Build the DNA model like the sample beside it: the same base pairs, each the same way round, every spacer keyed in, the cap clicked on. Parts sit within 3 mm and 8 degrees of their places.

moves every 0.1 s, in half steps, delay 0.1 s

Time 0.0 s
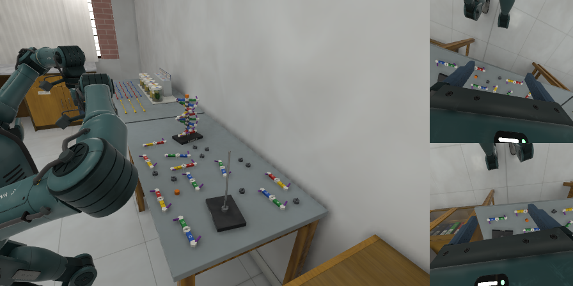C528 R438593381499600499444500583110e467548313 L397583433499600500444500583110e336540476

hold
R503498499502502501500
R512492501504510505500
R528484502509524511500e506518477
R548474501514542519500e512534462
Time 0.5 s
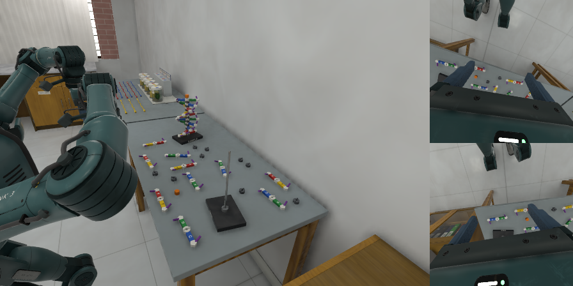C528 R441591381495600503452495587110e467550310 L397583433500600500444500583110e336540476

R569468494518558527500e510544446
R593464481521572534500e506552431
R613462463522582539500e500558420
R627466442521588544500e491560414
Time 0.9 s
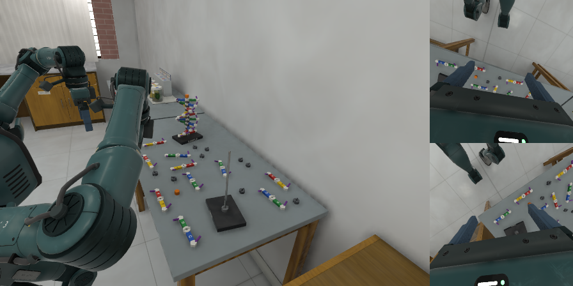C528 R460583378478595524505476597110e469561296 L397583433499600500444500583110e336540476

R636472416519592547500e480558409
R635480392518594549500e470552409
R624488376514590546500e461546412
R608496368514584543500e458536423
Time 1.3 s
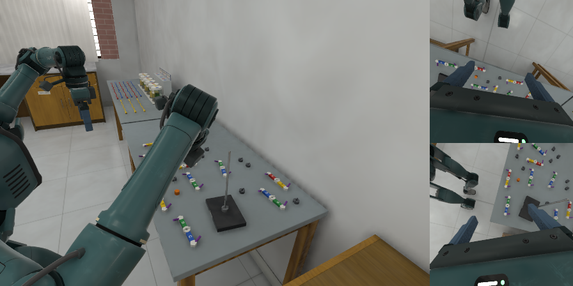C528 R486579359473582550567478571110e465570281 L397583433500600500444500583110e336540476

R588500369513574538500e456528431
R566500383510560531500e460520446
R545500407507546522500e467512460
R526502438505530513500
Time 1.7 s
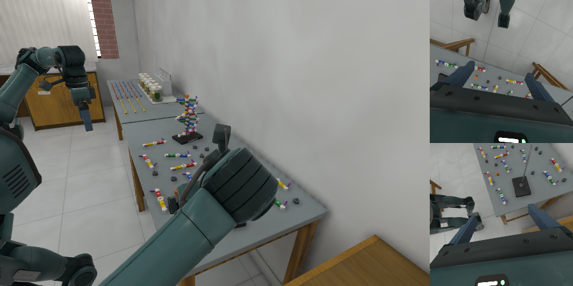C528 R505579331485571569597498523110e455577264 L397583433499600500444500583110e336540476

R512502469503514507500
hold
hold
hold
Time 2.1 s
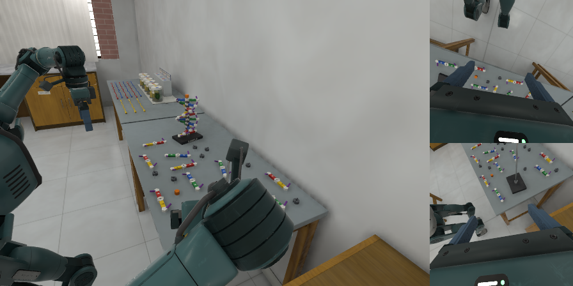C528 R506579327487569571599501516110e453578263 L397583433499600500444500583110e336540476

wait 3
L503500499498500499500
L507502497497498498500
L508504496497498498500e508510506
L511504495495498497500e510516510
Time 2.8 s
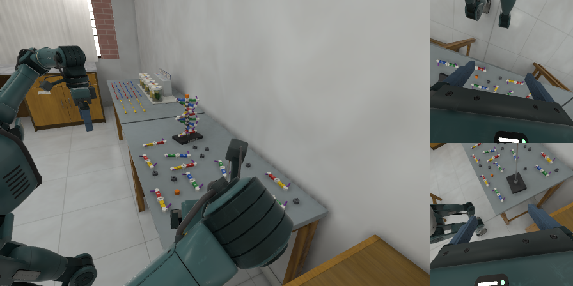C528 R506579327487569571599501517110e453577263 L398583433500600499443501582110e337541476

R500500500 L515504493493496495500e512518511
L517506492491494496500e512520511
L518506491489494495500e512524511
L521506490487494494500e513530514
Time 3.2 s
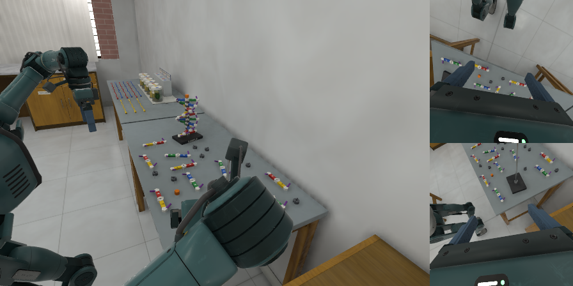C528 R506579327487569571599501517110e453577263 L401585431503600493441508580110e340546479

L521506490487492494500e514534515
L524506490486490493500e514536515
L527506489481488492500e515540513
L530506492481486492500e514546515
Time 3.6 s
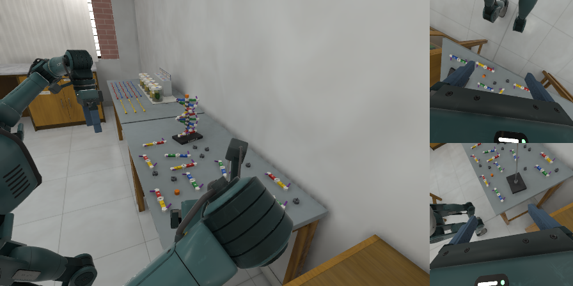C528 R506579327487569571599501517110e453577263 L406586429510598483436519575110e343554482

L530506492478484492500e513548514
L531504494477482491500e510554514
L531504497476480493500e508556513
L533504501474478492500e508558510
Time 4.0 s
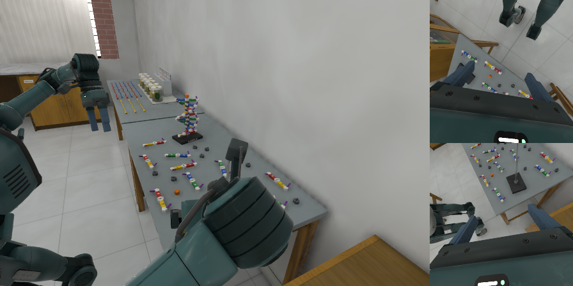C528 R506579327487569571599501517110e453577263 L412587428517594471430532564110e345562484

L533504505473476493500e503562509
L534504511472472495500e496564509
L532506517469470496500e497566505
Re500500500 L533506523468468497500e491570503
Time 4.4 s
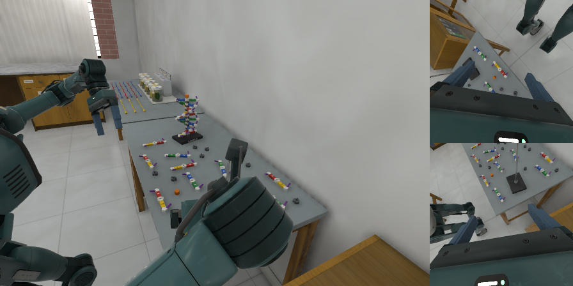C528 R506579327487569571599501517110e453577263 L420588429530584456421548538110e345579486

L532508532468466497500e484570501
L530512538467464499500e482572498
L526516547468462500500e473568496
L523518555467460502500e471566492
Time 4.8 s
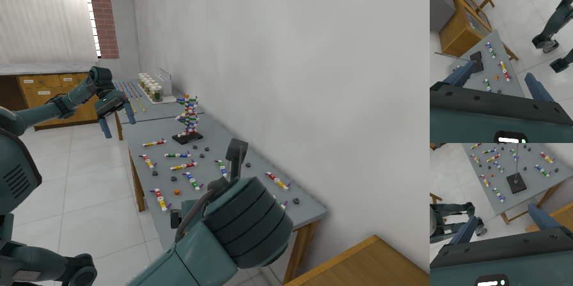C528 R506579327487569571599501517110e453577263 L426590437544571446416555504110e341594486

L519522561466458503500e466568489
L514530568468458505500e463562487
L509534574469456506500e460558484
L503538580469454506500e456554482
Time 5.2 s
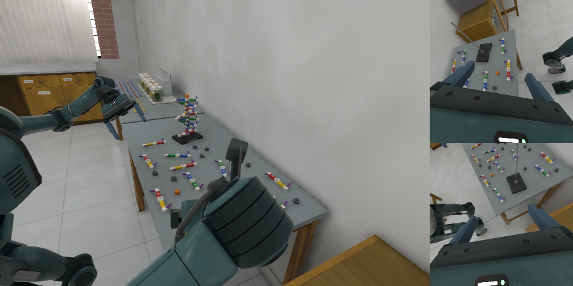C528 R506579327487569571599501517110e453577263 L429595449558561446419550469110e336604484

L495544584470454508500e453550480
L486548587472454510500e450544478
L478552592472452510500e447540475
L471556592474454509500e445534474
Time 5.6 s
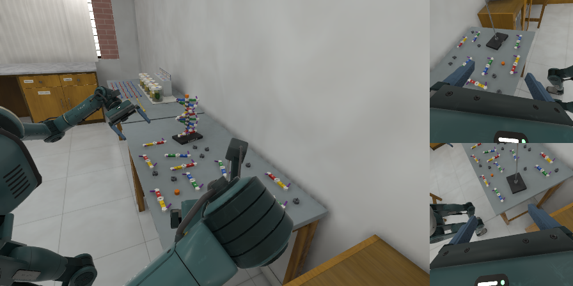C528 R506579327487569571599501517110e453577263 L428604467573553456434534433110e326615480

L464558592479454510500e445528474
L455556590480454511500e445524474
L446556589480454511500e445518474
L441556586482456512500e445512474
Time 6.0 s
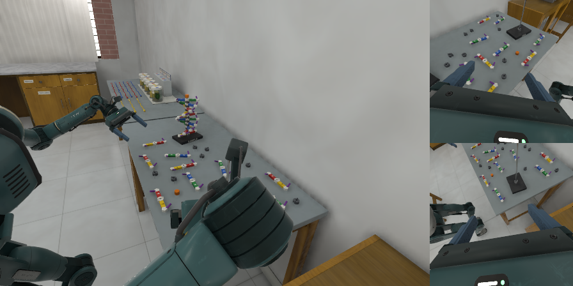C528 R506579327487569571599501517110e453577263 L418618489582552477465515408110e311623472

L436552582485458511500e448508474
L431548579488460511500
L427544574489460509500
L425542567490462510500
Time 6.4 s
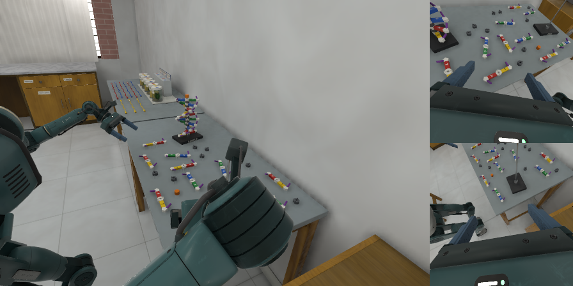C528 R506579327487569571599501517110e453577263 L405628505582557494491503400110e302624468

L426536561493464510500
L426530558493466510500e458488481
L427526554494468508500e460484484
L430522549497472508500e464484485
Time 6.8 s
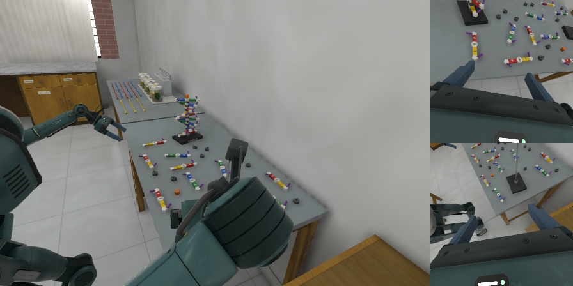C528 R506579327487569571599501517110e453577263 L386636520576563515522496402110e291622462

L433518544499474509500e469486486
L437512539500476507500e472484488
L443510534498478506500e475486487
L450506531499480504500e478486490
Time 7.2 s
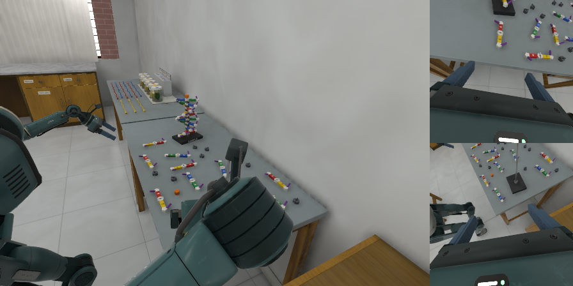C528 R506579327487569571599501517110e453577263 L372640529569567528540497408110e284619459

L455504527501484506500e481486492
L461502522501486506500e483488493
L466502518501488503500e487490494
L474502513501490503500e489492495
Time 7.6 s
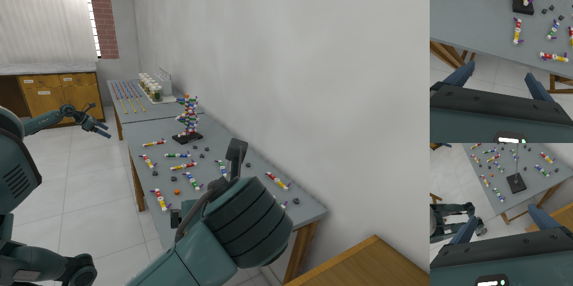C528 R506579327487569571599501517110e453577263 L362641534562569536551499414110e281616457

L479500510501492503500e492494497
L485500507e495496497
hold
L497500501
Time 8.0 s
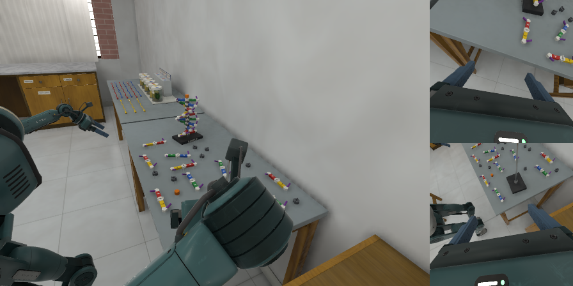C528 R506579327487569571599501517110e453577263 L358641536560570539555500416110e280615456

L500500500
L500500500
hold
B501500499
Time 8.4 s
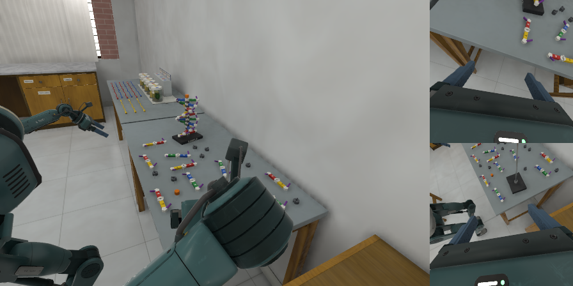C528 R506579327487569571599501517110e453577263 L358641536560570539555500416110e280615456

B509499496
B523496491
B538493485
B549491480
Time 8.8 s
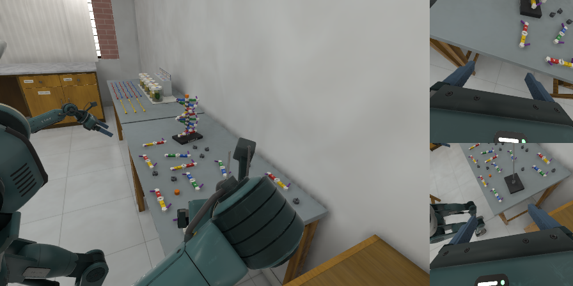C528 R511578326489569571599500515110e456577263 L367641538561570538553500415110e285615459

B555490477
B558490475
B555490477
B548491480
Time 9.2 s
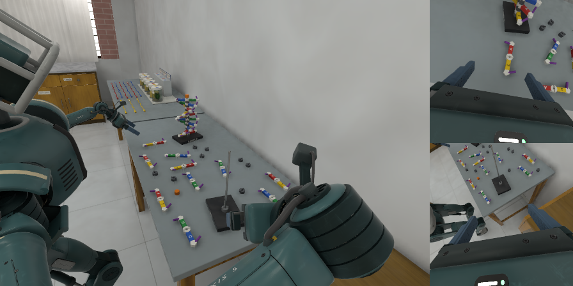C528 R534579325494569572600501507110e475577266 L407641548563570533546500411110e321615476

B537493484
B523496490
hold
hold
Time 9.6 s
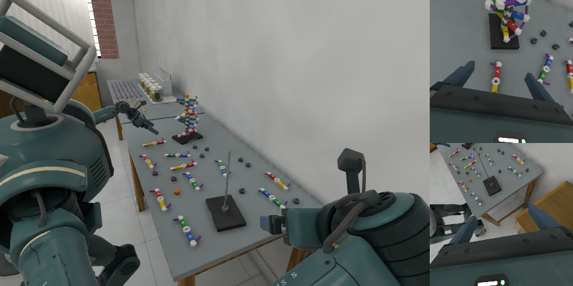C528 R544579324496569572600501504110e482577267 L424641551564570531543500410110e335615482

hold
hold
hold
L500500500500498500500
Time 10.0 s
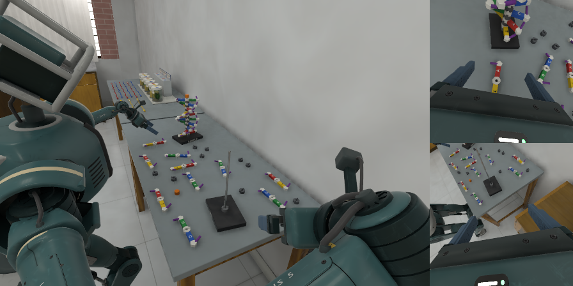C528 R543579324497569572600501504110e482577267 L422641550564570531544500410110e335615481

hold
hold
L500518500500500500460
L500538500500500500460
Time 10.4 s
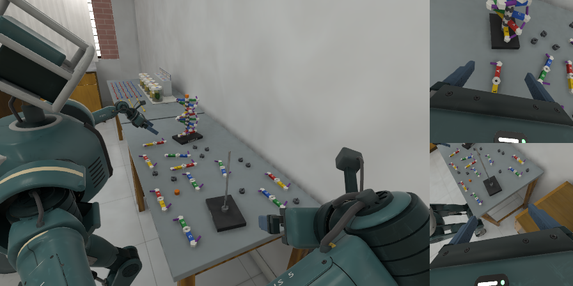C528 R543579324497569572600501504110e482577267 L422642550564570531544500410110e335616481

L500558500500500500460
L500570500502498501500
L500566500
L500554500500500500460
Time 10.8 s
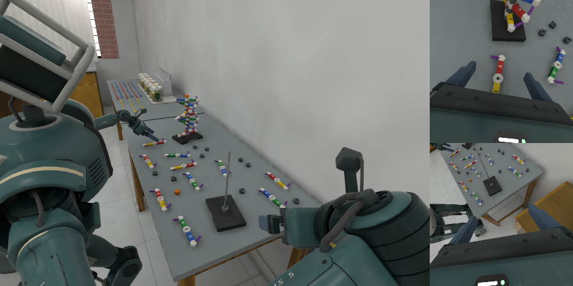C528 R543579324497569572600501504110e482577267 L422656550563570532545500411096e335620479

L500540500499500502460
L498528499499500502460
L498514499500500500460
L500506500500500500460
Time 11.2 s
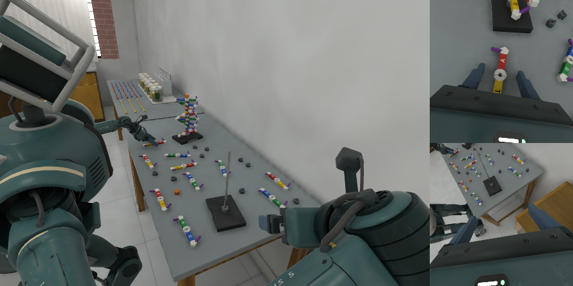C528 R543579324497569572600501504110e482577267 L422662550563571532545500411060e336621478

L500500500500500500460
L500498500500500500464
hold
hold
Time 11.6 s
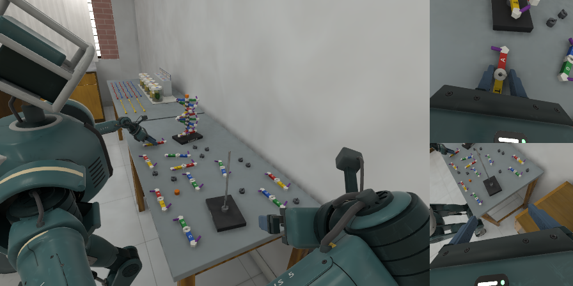C528 R543579324497569572600501504110e482577267 L422662550563571532545500411026e336621478

hold
L500496500
L504480498
L510462490
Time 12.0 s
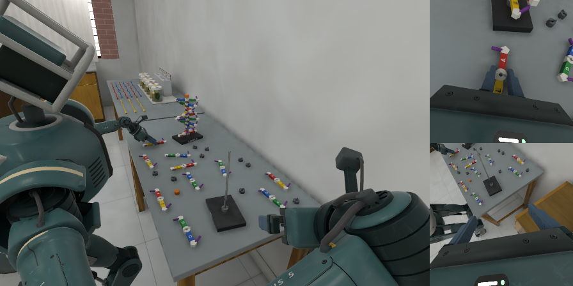C528 R543579324497569572600501504110e482577267 L422662550563571532545500411024e336621478

L527446468495502497500
L545434446487506494500
L563432427481510492500
L572438416478514490500
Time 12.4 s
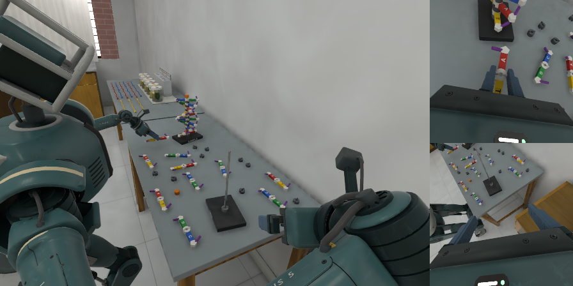C528 R543579324497569572600501504110e482577267 L432647540567570524541492409024e336618481

L578442408476518486500
L580446405473524484500
L579448406474530482500
L575450408475536480500
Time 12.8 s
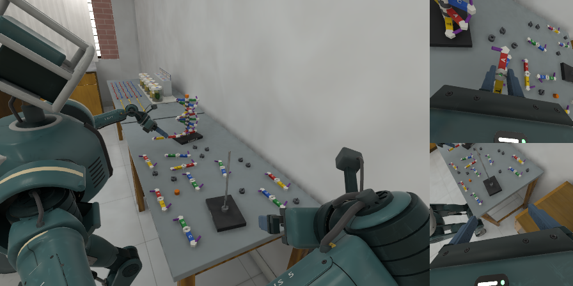C528 R543579324497569572600501504110e482577267 L449636520577564499524470408024e342615487

L572454413478540480500
L567458420481544482500
L563460427486546481500
L559460429489546480500
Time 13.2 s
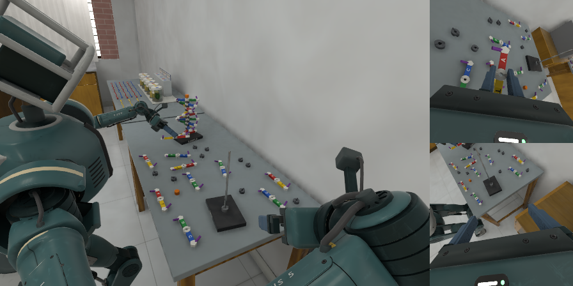C528 R543579324497569572600501504110e482577267 L463627504579553470494457410024e350615492

L558462430494546481500e587530511
L555462434500546483500e598530506
L556462432506548485500
L555464431507546486500
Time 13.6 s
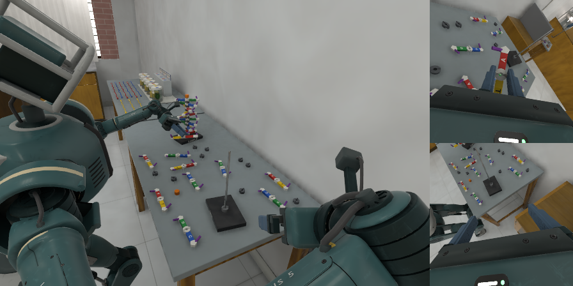C528 R543579324497569572600501504110e482577267 L475619489570542442458458420024e368620495

L556462429512546486500
L559460429516546487500
L562460424521542488500
L566458419522540489500
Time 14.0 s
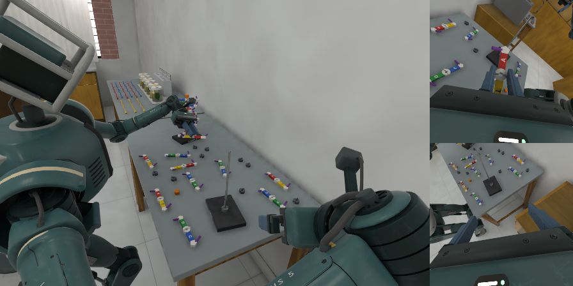C528 R543579324497569572600501504110e482577267 L490610471547544423426472439024e399618495

L567456417526538491500
L568454416526534491500
L569454414526528491500
L569454414525522493500
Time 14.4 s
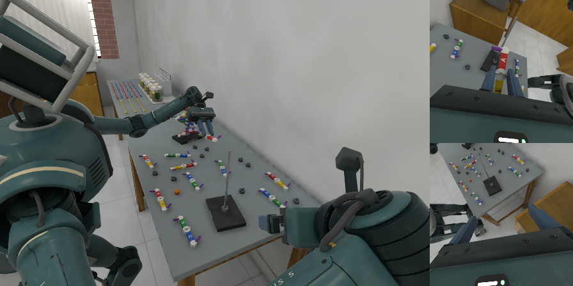C528 R543579324497569572600501504110e482577267 L505600453529556423411487457024e424606488

L569454414523518494500
L567458417521514495500
L559462429516510494500
L550468442512508496500
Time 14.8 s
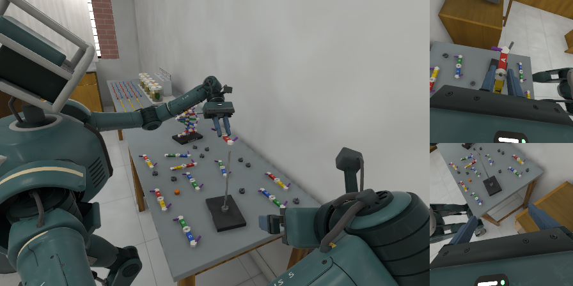C528 R543579324497569572600501504110e482577267 L519591436522567429406497467024e442591476

L534478461508506498500
L523486474506502499500
L512494489
L504498498
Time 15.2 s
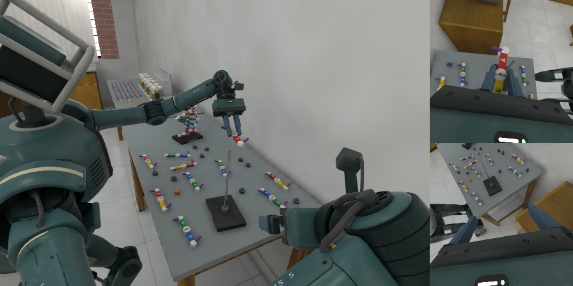C528 R543579324497569572600501504110e482577267 L525588430521570432405499470024e447584469

L500500500498500499500
hold
L499500497
L494500481
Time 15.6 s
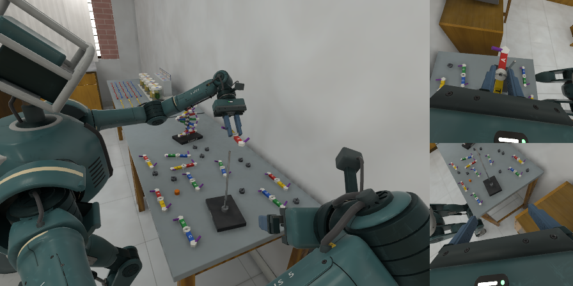C528 R543579324497569572600501504110e482577267 L525588429521570432405499470024e447584469

L487500459e502522494
L480502440
L477504431
L483514447
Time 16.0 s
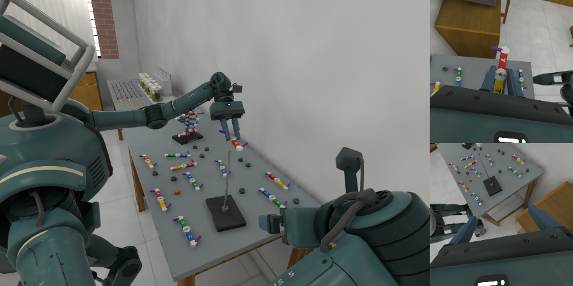C528 R543579324497569572600501504110e482577267 L521588418521570432405499469024e447589468

L492520470
L496522488
L498522496
L500530500
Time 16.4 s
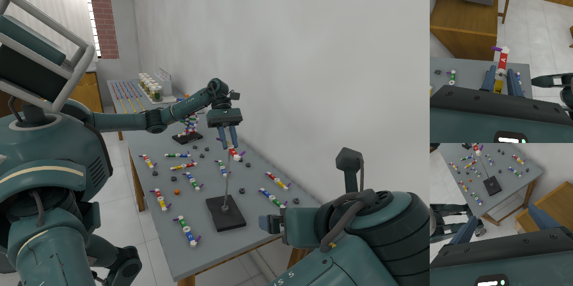C528 R543579324497569572600501504110e482577267 L520593413521570432405499469024e447593468

L502542501
L500566500
L500580500
L500588500
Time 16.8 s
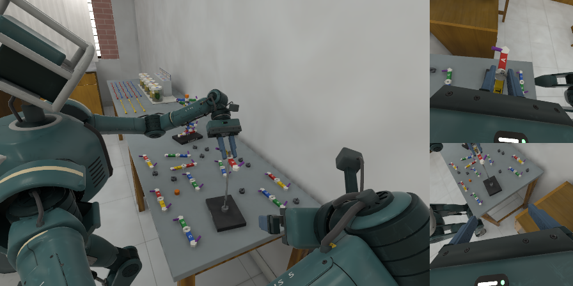C528 R543579324497569572600501504110e482577267 L520606413521570432405499470024e444601469

L500590500
L500590500
L500590500
L500590500
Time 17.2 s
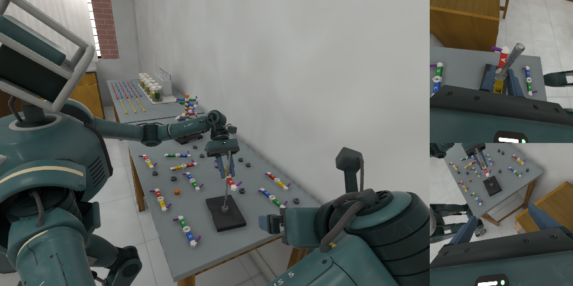C528 R543579324497569572600501504110e482577267 L520625413521570432405499470024e440611469

L500590500e482544490
L502590501e483544486
L500588500
L500574500
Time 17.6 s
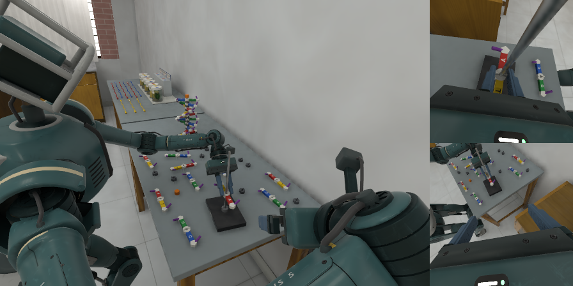C528 R543579324497569572600501504110e482577267 L520643413521570431405499470024e437618467

L500560500
L500540500
L500522500
L500508500
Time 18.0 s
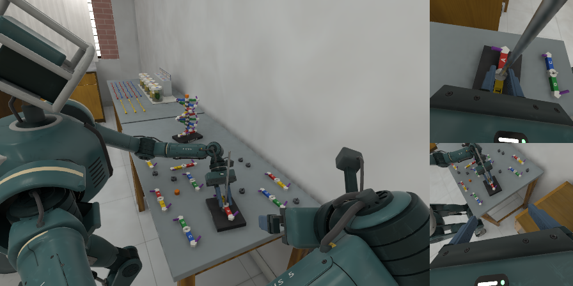C528 R543579324497569572600501504110e482577267 L520654413521570431405499470024e435623465

L500504500
hold
L500502500500500500500
L500502500500500500520
hold
L500502500
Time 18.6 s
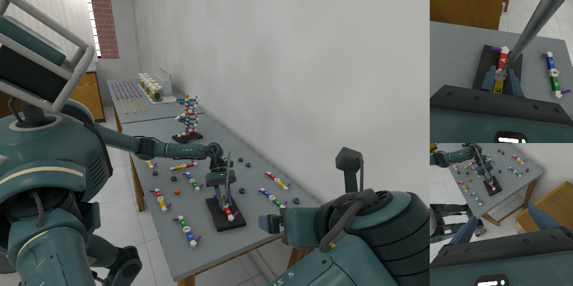C528 R543579324497569572600501504110e482577267 L520655413521570432405499470033e435623465

hold
L501498503
L499486516
L499472536500498500500
